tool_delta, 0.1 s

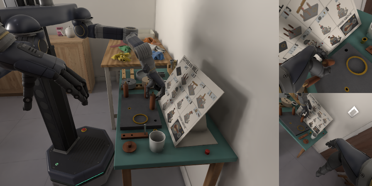R -191 207 317, 0 100 0, 94 0 34, 96, tips 15 -12 123, 21 106 124, 4 106 125, -13 107 122, -28 104 102. L 66 453 731, -28 96 1, -96 -28 4, 34, tips 16 -22 125, 23 -71 126, 6 -71 126, -10 -40 65, -21 -39 59. Base. Camera 1301, 0 51 86, 100 1 0

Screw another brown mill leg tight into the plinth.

R500500500500500500500 L500500501500515449499t500500500i500500500m500500500r500500501l500500500 B500500500
